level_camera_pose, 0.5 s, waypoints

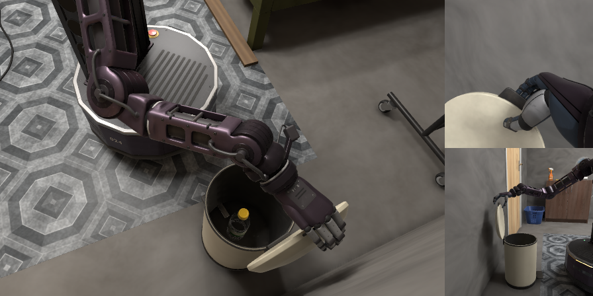R 219 538 152, 44 87 -23, 56 -46 -68, 48, tips 13 9 105, 18 69 105, 3 70 106, -11 70 102, -23 71 92. Camera 1137, 7 87 48, 100 -8 0
R555635288544587477556454432048t500500500i500500500m500500500r500500500l500500500

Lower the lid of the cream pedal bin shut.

R548638300549583473558446438048r500499500
